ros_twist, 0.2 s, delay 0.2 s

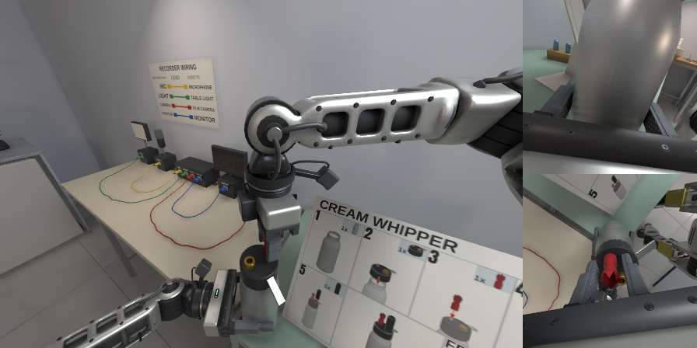R 342 -49 244, 0 0 -100, -98 -18 0, 33. L 331 -48 80, -15 -99 1, -99 15 0, 78. Base. Camera 130 -11 499, 88 -11 -47, -12 -99 0

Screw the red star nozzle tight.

right_twist: {linear: {x: 0.000, y: 0.000, z: 0.000}, angular: {x: 0.00, y: 0.00, z: 2.02}}
right_gripper: {position: 0.033}
left_twist: {linear: {x: 0.000, y: 0.000, z: 0.000}, angular: {x: 0.00, y: 0.00, z: 0.00}}
left_gripper: {position: 0.068}
cmd_vel: {linear: {x: 0.000, y: 0.000}, angular: {z: 0.00}}
